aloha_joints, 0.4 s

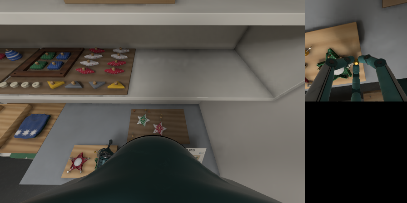R joints -78 -5 93 -22 -54 -144, 181 311 55, 0 0 -100, -65 -76 0, 13, tips 0 -14 152, 13 7 152, -14 8 152. Torso joints 838. Base. Camera 101 0 922, 56 0 -83, 1 -100 0
[-1.359, -0.091, 1.627, -0.390, -0.941, -2.506, 0.09, 0.000, -0.014, 0.152, 0.013, 0.007, 0.152, -0.014, 0.008, 0.152, 0.838, 0.000, 0.000, 0.000]

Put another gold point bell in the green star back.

[-1.359, -0.091, 1.578, -0.405, -0.888, -2.480, 0.00, 0.000, -0.010, 0.150, 0.007, 0.004, 0.149, -0.008, 0.005, 0.149, 0.838, 0.000, 0.000, 0.000]
